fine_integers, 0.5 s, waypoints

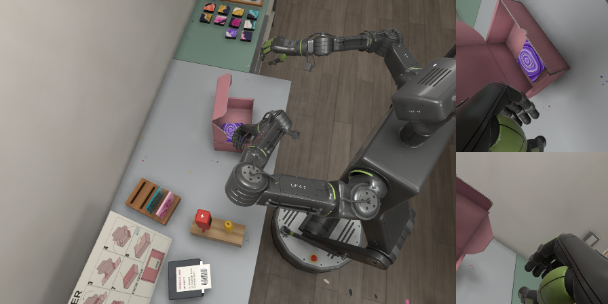R 580 -149 1077, 47 19 -86, 81 31 50, 23, tips 15 28 125, 21 66 125, 4 66 125, -13 66 121, -27 68 109. L 437 198 997, 9 69 -72, -73 53 43, 26, tips 15 -26 124, 21 -67 126, 3 -67 125, -13 -68 122, -27 -70 110. Base. Camera 166 612 2025, 27 -33 -90, -78 -62 -1
57994,-14908,107685,15720,22951,6239,2262,1479,2799,12455,2089,6553,12537,401,6568,12545,-1255,6642,12140,-2744,6812,10895,43695,19773,99651,-10012,24082,9184,2569,1515,-2636,12438,2132,-6710,12551,346,-6699,12542,-1250,-6812,12157,-2716,-6999,10962,0,0,0

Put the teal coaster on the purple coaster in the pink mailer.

57970,-14813,107698,15718,22950,6205,2287,1496,2828,12469,2085,6608,12580,402,6579,12550,-1257,6638,12142,-2738,6799,10893,48352,35622,101130,-15542,21389,8158,2572,1525,-2644,12439,2172,-6734,12528,349,-6704,12539,-1274,-6873,12172,-2721,-7012,10964,6,0,0
